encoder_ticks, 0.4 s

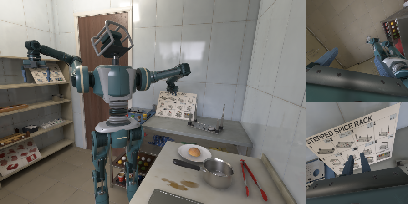R joints 64 130 -85 123 47 -43 75, 253 -656 265, 44 -58 -69, -80 -60 -1, 21. L joints 110 0 58 122 55 104 48, 154 472 425, 0 0 -100, 0 -100 0, 110. Torso joints 479. Base. Camera -1048 230 519, 88 -43 -22, -43 -90 3
2772,3524,1085,3444,2588,1554,2905,21,3302,2052,2709,3436,2676,3227,2589,110,479,0,0,2048

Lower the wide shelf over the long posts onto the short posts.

2733,3340,1188,3394,2700,1389,2942,21,3302,2052,2709,3436,2676,3227,2589,110,479,0,0,2048
